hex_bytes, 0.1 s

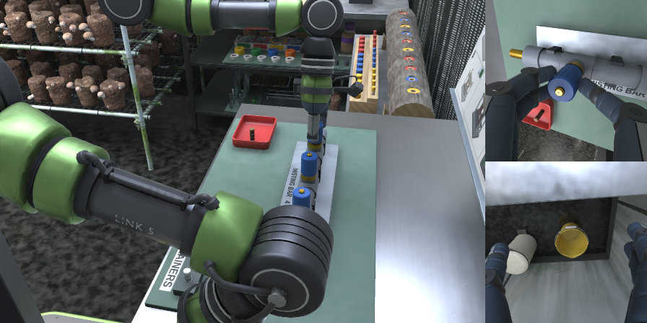R -42 530 294, 0 100 0, 98 0 -21, 126, tips 0 -75 146, 12 74 147, -12 74 147. L 131 501 810, 8 95 30, -22 31 -92, 23, tips 0 21 145, 12 -18 146, -12 -19 146. Base. Camera 617, -2 58 81, 100 4 0

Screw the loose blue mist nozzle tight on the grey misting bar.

8008008008008008000008008008008008008008008008007F77F98038008E0AA9F068007F57F380080080080080D7F3800800800
